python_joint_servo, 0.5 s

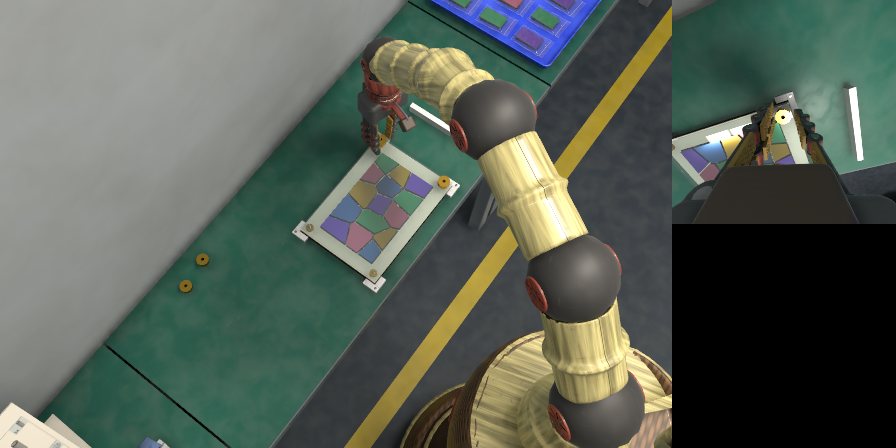R joints 42 39 29 68 0 44 -12, 537 -458 49, 0 1 -100, -51 -86 -1, 33. Torso joints 252. Base. Camera 261 308 1520, 18 -34 -92, -92 -40 -3
arm.servo_j([0.738, 0.686, 0.503, 1.194, 0.008, 0.761, -0.209])
arm.gripper.move(0.033)
torso.move(0.252)
base.move(0.000, 0.000, 0.000)

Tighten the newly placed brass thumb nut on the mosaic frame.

arm.servo_j([0.737, 0.684, 0.505, 1.195, 0.006, 0.755, -1.253])
